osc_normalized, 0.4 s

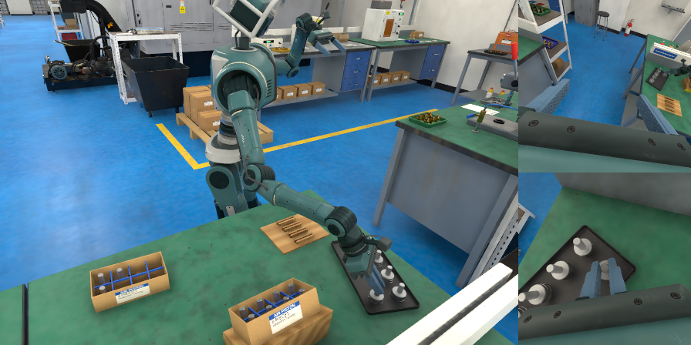R 493 -684 56, 58 -23 -78, -34 -94 2, 14. L 398 200 487, 68 -55 -48, -64 -76 -4, 110. Base. Camera 212 -1292 726, -7 86 -51, 99 10 4

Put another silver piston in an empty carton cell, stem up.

[0.001, -0.001, 0.055, 0.005, 0.000, -0.005, 1.00, 0.000, 0.000, 0.000, 0.000, 0.000, 0.000, -1.00, 0.000, 0.000, 0.000]
